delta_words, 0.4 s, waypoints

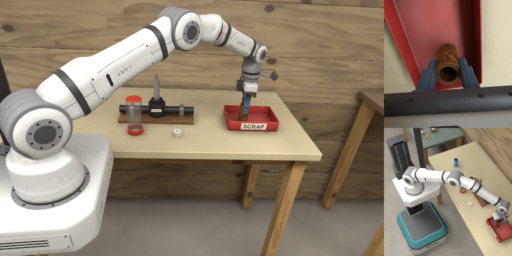R 234 481 968, -1 100 0, -4 0 -100, 35. Base. Camera 552, 3 52 86, 100 -5 0

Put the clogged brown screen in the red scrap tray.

R down 2 tipaway 0 open 15 B500500500
